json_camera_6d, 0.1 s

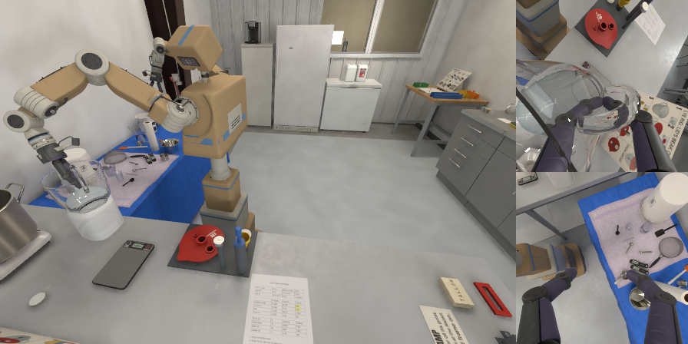R -656 -472 1362, -21 95 25, -83 -30 47, 75, tips 0 -46 146, 0 45 147. L -619 41 740, 42 84 33, 45 12 -88, 0, tips 0 7 146, 0 -8 147. Base. Camera 807, -1 -83 -56
{"right": {"position": [-0.656, -0.472, 1.362], "rotation": [-0.518, 0.107, -0.849, -0.830, -0.301, 0.469], "gripper": 0.075, "thumb": [0.000, -0.046, 0.146], "index": [0.000, 0.045, 0.147]}, "left": {"position": [-0.619, 0.041, 0.740], "rotation": [0.783, -0.525, 0.333, 0.454, 0.118, -0.883], "gripper": 0.000, "thumb": [0.000, 0.007, 0.146], "index": [0.000, -0.008, 0.147]}, "base": [0.000, 0.000, 0.000]}

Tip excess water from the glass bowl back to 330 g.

{"right": {"position": [-0.656, -0.472, 1.362], "rotation": [-0.518, 0.107, -0.849, -0.830, -0.301, 0.469], "gripper": 0.074, "thumb": [0.000, -0.046, 0.146], "index": [0.000, 0.045, 0.147]}, "left": {"position": [-0.620, 0.038, 0.739], "rotation": [0.787, -0.520, 0.331, 0.461, 0.139, -0.877], "gripper": 0.000, "thumb": [0.000, -0.017, 0.131], "index": [0.000, 0.022, 0.128]}, "base": [0.000, 0.000, 0.000]}
